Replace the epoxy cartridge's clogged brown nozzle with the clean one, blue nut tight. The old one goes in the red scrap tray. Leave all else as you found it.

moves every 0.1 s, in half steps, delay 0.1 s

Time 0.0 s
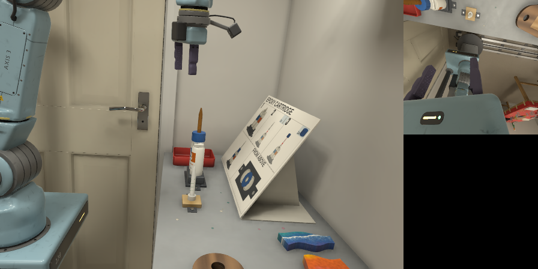C515 R495510409504599509544507411072e413474404

hold
R499508512504498498500
R497522528508492494500
R496534544513486490500
R497542554519482484500
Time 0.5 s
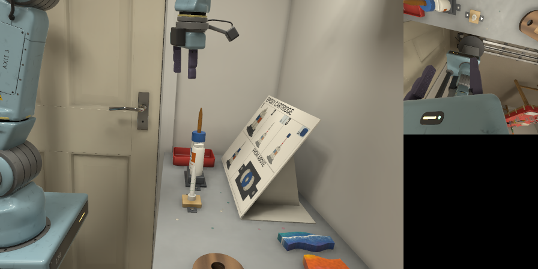C515 R494514413506599514548509413072e411473404

R500542557521480479500
R503540554522478476500
R506538550520478473500
R508540549518480472500
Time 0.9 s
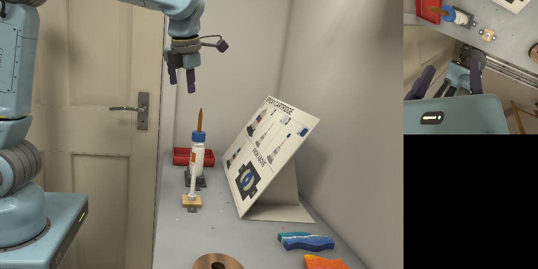C515 R495523425518594530563512423072e405472405

R510544550515482471500
R517550551513482467500
R524558551510486473500
R530566550507490481500
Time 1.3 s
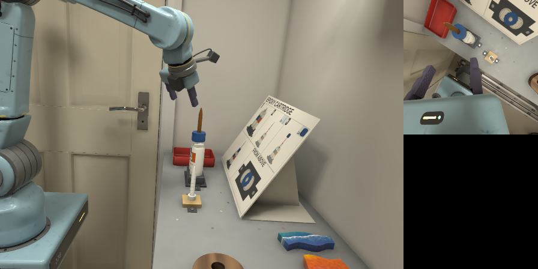C515 R498533436534584542574504433072e402472405

R529564544504494489500
R521548530
R512528516
R505512506
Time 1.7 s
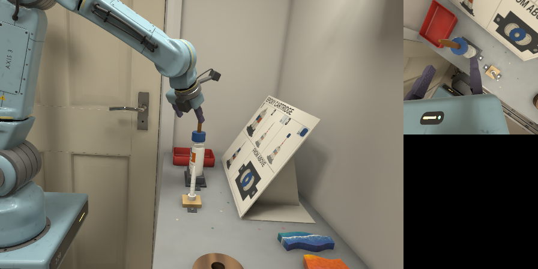C515 R504545444537581545577501436072e410473406

hold
hold
hold
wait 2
R504514509499500498480
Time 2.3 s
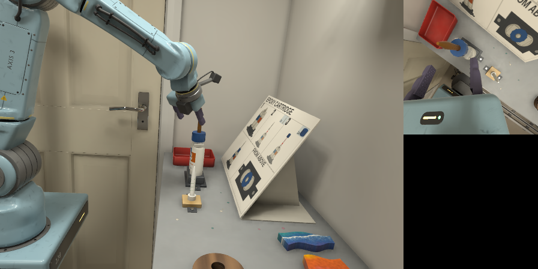C515 R504546445537581545577501436072e412473406

R510528517
R516544530
R519552535500498500500
R517548532
